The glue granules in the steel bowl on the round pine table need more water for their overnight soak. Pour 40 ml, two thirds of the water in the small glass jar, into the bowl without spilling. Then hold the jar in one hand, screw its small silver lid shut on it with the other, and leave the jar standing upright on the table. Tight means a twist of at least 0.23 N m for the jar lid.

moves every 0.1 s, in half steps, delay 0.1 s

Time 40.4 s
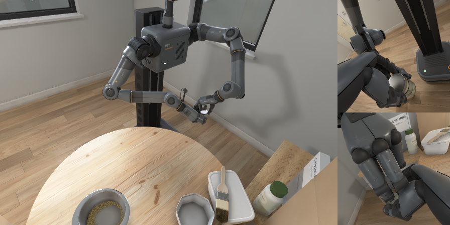C540 R564679457573555540545506411041t517518623i526575625m506577625r486543557e430657475 L565669457501600501591499459041t520484624i526424625m506428625r486458557e599582521

L494504505500600496500
L495502504500600496500i500512497
L497502503499598498500
L498502505499596498500
L500502504499596498500t503473494i500511498
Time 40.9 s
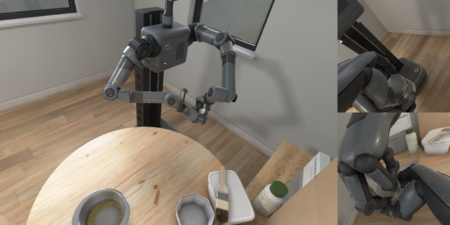C540 R564679457572556542546507412042t515517623i526573625m506576625r486543557e430656473 L564670458502600498523498403042t516485624i526426624m506427625r486458557e584585510

L499502503499598498500
L499500503499598498500
L499500503499594498500
L499502503499578498500t498474494i500513498
L499502503499556498500
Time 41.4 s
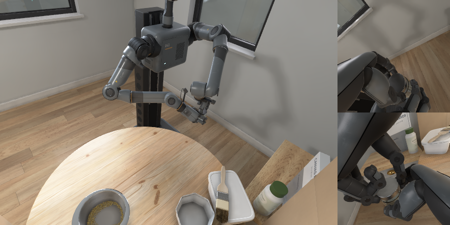C540 R564679457572556542546507411042t515516623i526573625m506576624r486543557e430656474 L564670459501600497446498416042t521484624i526424624m506428625r486458557e576577508

L500502500500530500500t495474494i500514497
R501498502
hold
L502500499498502501500
Lt500476495i500515498m500506498
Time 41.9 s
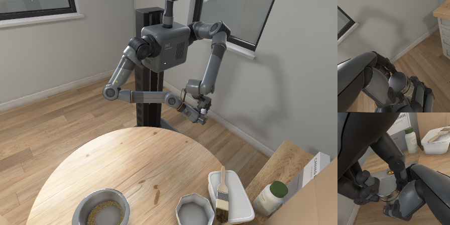C540 R565679457572556541546507411041t517516624i526573625m506575624r486543557e430656473 L564670459500600498426499432040t517483623i526423624m506430624r486458557e574573509

hold
Lt500482497i500512499m500505499
L501502497t500494499i500504499m500502499
Lt500501500i500500499m500500501
Lt499501500i500499500m500499500
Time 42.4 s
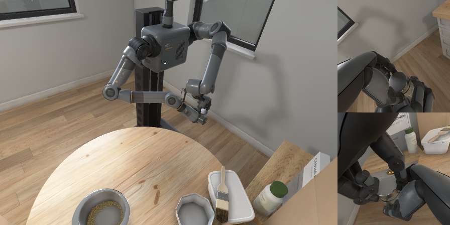C540 R565679457572556541546507411041t517516624i526573625m506575624r486543557e430656473 L564670459500600498426499433041t518483624i526422624m506429624r486458557e575573509

Lt499501500i500499500m500498500
Lt499502500i500498500m500498500
Lt499505500i500495500m500493500r500501502
Lt500506499i501493500m500488500r500501505
Lt500504500i500496500r500502506
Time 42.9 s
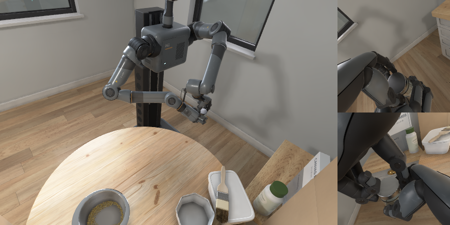C540 R565678457571556542547507412041t516516623i526573625m506575625r486543557e430656473 L564670459500600497426498433051t517488624i527418624m506423624r487458558e575573509

Lt500501500i500500501m500495500r500501506
Li500501500r500501505
L500490500i500501500m500501500
L501476502r500500502
R497500499 L501460506
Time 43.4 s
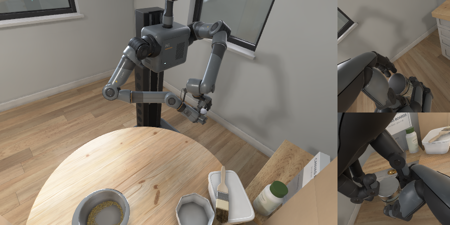C540 R565679457571556542547507412041t516516623i526573625m506575625r486543557e430656473 L564668459500600497426498433058t517491624i527416625m506416624r487460566e575572509

R496500495 L503448512
R487504486500502500500 L510438522
R475508474500504500500 L516436535
R461512458500506500500 L519444542e520446539
R449516446500508500500 L519456542
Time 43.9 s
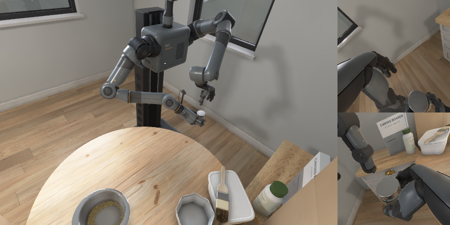C540 R561680453572556541545507411041t516516623i526573625m506575625r486543557e427654473 L567653465500600497426498433058t517491624i527416625m506416624r487460566e579561516

R440520435500510500500 L515470533
R435522430500510500500t503537489 L512482521
R435522430500510500500
R438522431500510500500 L501498502
R442524434500508500500
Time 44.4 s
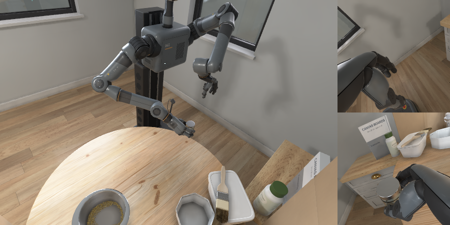C540 R544685434576556534537507407041t515516623i526573625m506576625r486543557e417645474 L570647471500600497426498433058t517491624i527416625m506416624r487460566e583554523

R444526440500508500500
R453532449500508500500
R461536458
R474536472498502501500
R485536482498502501500
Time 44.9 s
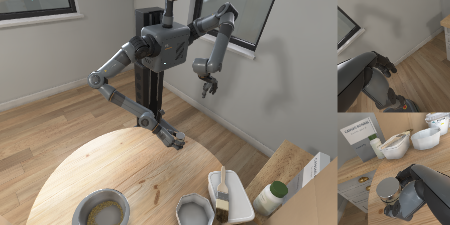C540 R531694419577556530532507405041t515516623i526573625m506576625r486543557e413639472 L570647471500600497426498433058t517491624i527416625m506416624r487460566e583554523

R492530493
R497520497
R500512500
R500508500
R498506501
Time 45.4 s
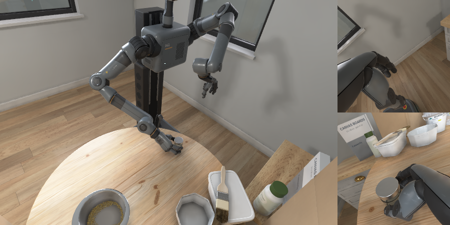C540 R530700418578556529531507405041t515516623i526573625m506576625r486543557e415641473 L570647471500600497426498433058t517491624i527416625m506416624r487460566e583554523

hold
hold
Rt502519497i499490498m500490498
Rt499500500i500499500m500499500 L500500500
R498504501t500499500i500501500m500501500
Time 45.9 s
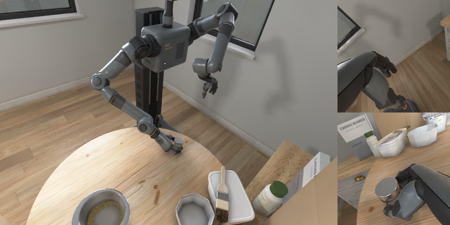C540 R530700418578556529531506405043t516515624i526573625m506576625r486543557e415641473 L570647471500600497426498433058t517491624i527416625m506416624r487460566e583554523

Rt500499500i500502500m500502500
Rt500499500i500502500m500502500
Rt500498500i500502500m500503500
Rt500493499i501508500m500509500r500499504
R500502500t501490500i501512500m500516500r500499505
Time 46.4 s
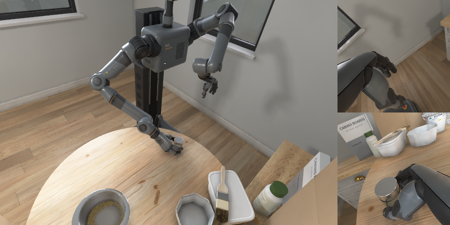C540 R530701418578556529531506405049t515512624i526577625m506578624r486543557e415642473 L570647471500600497426498433058t517491624i527416625m506416624r487460566e583554523

Rt501490500i501513500m500521499r500499505
Rt501494500m500519499r500499505
Rm500514499r500499504
Rr500499504
R497502497m500505500
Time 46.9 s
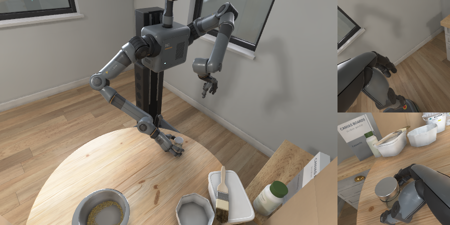C540 R530700418578556529531506405077t517502623i528591625m506599623r487541565e415642473 L570647471500600497426498433058t517491624i527416625m506416624r487460566e583554523

R491498495t500500501m500503501
R481490493t500501500m500500501
R472478491m500497501
R463468486m500492501
R455462483m500491500
